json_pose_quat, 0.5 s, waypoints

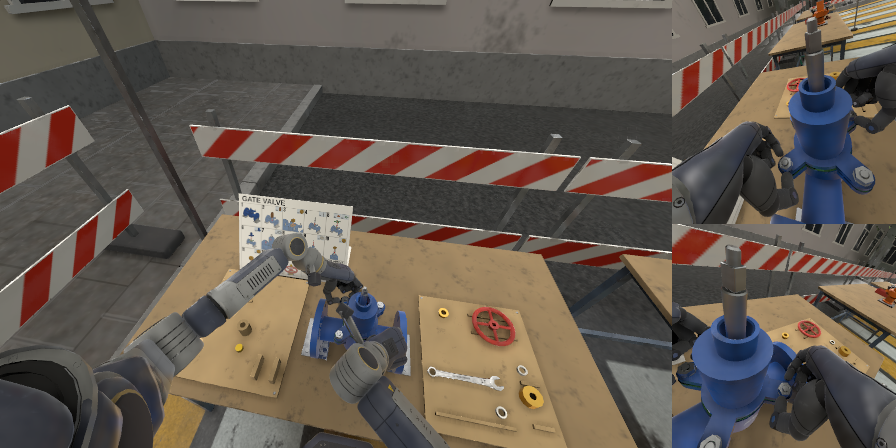R 380 -47 898, 29 18 -94, 53 -85 0, 14, tips 17 27 107, 18 67 108, 6 43 74, -10 40 66, -21 39 59. L 479 51 897, -29 -18 -94, -51 86 0, 14, tips 17 -26 107, 17 -67 108, 6 -43 74, -10 -40 65, -22 -39 59. Base. Camera 114 14 1565, 70 12 -70, 17 -99 0
{"right": {"position": [0.380, -0.047, 0.898], "rotation": [0.049, -0.947, -0.272, -0.166], "gripper": 0.014, "thumb": [0.017, 0.027, 0.107], "index": [0.018, 0.067, 0.108], "middle": [0.006, 0.043, 0.074], "ring": [-0.010, 0.040, 0.066], "little": [-0.021, 0.039, 0.059]}, "left": {"position": [0.479, 0.051, 0.897], "rotation": [0.167, 0.263, -0.949, 0.046], "gripper": 0.014, "thumb": [0.017, -0.026, 0.107], "index": [0.017, -0.067, 0.108], "middle": [0.006, -0.043, 0.074], "ring": [-0.010, -0.040, 0.065], "little": [-0.022, -0.039, 0.059]}, "base": [0.000, 0.000, 0.000]}

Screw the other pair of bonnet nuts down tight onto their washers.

{"right": {"position": [0.379, -0.047, 0.898], "rotation": [0.077, -0.884, -0.434, -0.154], "thumb": [0.016, 0.027, 0.107], "index": [0.017, 0.068, 0.108], "ring": [-0.010, 0.040, 0.065]}, "left": {"rotation": [0.159, 0.418, -0.892, 0.072], "thumb": [0.018, -0.026, 0.107], "ring": [-0.010, -0.040, 0.066], "little": [-0.021, -0.039, 0.059]}}
